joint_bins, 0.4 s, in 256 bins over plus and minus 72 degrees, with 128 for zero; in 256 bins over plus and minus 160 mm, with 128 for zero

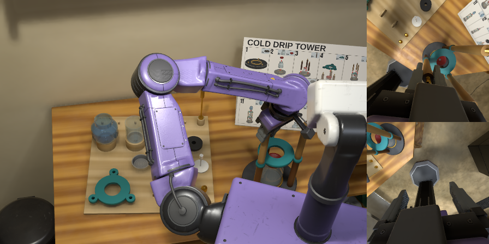R joints 146 42 68 122 101 104 -142, 342 -108 409, 0 0 -100, 0 -100 0, 94. L joints 126 33 62 114 -48 -98 154, 457 132 282, 16 20 -96, 78 -62 0, 24. Torso joints 814. Base. Camera -529 100 1377, 65 17 -74, 28 -96 2

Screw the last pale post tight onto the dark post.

128 128 128 128 128 128 128 255 127 130 129 127 130 129 125 78 128 128 128 128
